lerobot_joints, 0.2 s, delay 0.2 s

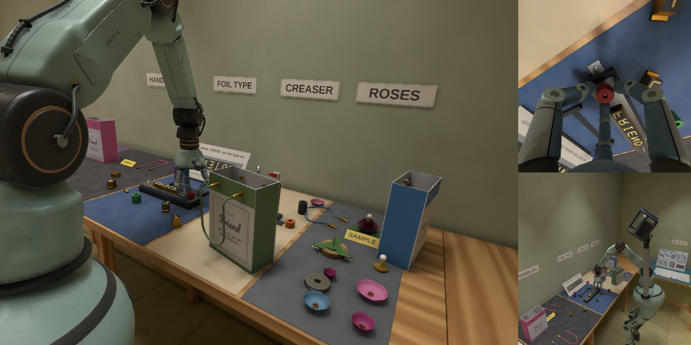R joints -22 37 103 -6 34 -95, 449 186 48, 0 -1 -100, -51 86 0, 32, tips 0 -24 146, 21 12 146, -21 12 146. Torso joints 279. Base. Camera -151 -429 396, 82 49 -31, 53 -85 5
{"j1.pos": -21.6, "j2.pos": 36.7, "j3.pos": 102.7, "j4.pos": -5.6, "j5.pos": 33.8, "j6.pos": -94.5, "grip.pos": 23, "thumb_x.pos": 0.0, "thumb_y.pos": -24.3, "thumb_z.pos": 146.4, "index_x.pos": 20.8, "index_y.pos": 11.6, "index_z.pos": 146.1, "middle_x.pos": -20.7, "middle_y.pos": 12.4, "middle_z.pos": 146.5, "t1.pos": 279.1, "forward.pos": 0.0, "left.pos": 0.0, "turn_left.pos": 0.0}

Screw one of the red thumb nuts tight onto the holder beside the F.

{"j1.pos": -21.6, "j2.pos": 36.8, "j3.pos": 102.5, "j4.pos": -5.5, "j5.pos": 34.2, "j6.pos": -143.3, "grip.pos": 23, "thumb_x.pos": 0.0, "thumb_y.pos": -23.8, "thumb_z.pos": 146.3, "index_x.pos": 20.9, "index_y.pos": 11.7, "index_z.pos": 146.0, "middle_x.pos": -20.9, "middle_y.pos": 12.4, "middle_z.pos": 146.4, "t1.pos": 279.1, "forward.pos": 0.1, "left.pos": -0.1, "turn_left.pos": 0.0}
